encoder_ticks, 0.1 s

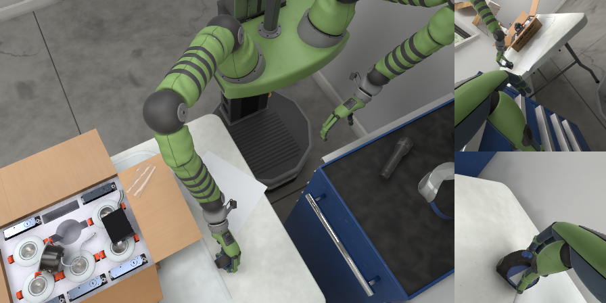R joints 42 51 5 109 -17 -38 -49, 613 -523 803, 25 -33 -91, 96 20 19, 33, tips 15 9 148, 23 57 145, 6 57 145. L joints -6 52 -13 144 -54 -44 -45, 387 82 852, 25 -12 -96, -5 99 -13, 118, tips 15 27 141, 23 -110 144, 6 -110 144. Torso joints 576. Camera 768 -586 2061, -37 19 -91, 46 89 0
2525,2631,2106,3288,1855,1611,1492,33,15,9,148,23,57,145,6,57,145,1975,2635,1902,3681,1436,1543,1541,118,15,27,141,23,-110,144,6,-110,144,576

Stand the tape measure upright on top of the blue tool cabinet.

2525,2632,2105,3286,1855,1612,1493,18,16,30,149,20,37,136,6,45,140,1975,2635,1902,3681,1435,1543,1542,118,15,27,141,23,-110,144,6,-110,144,576
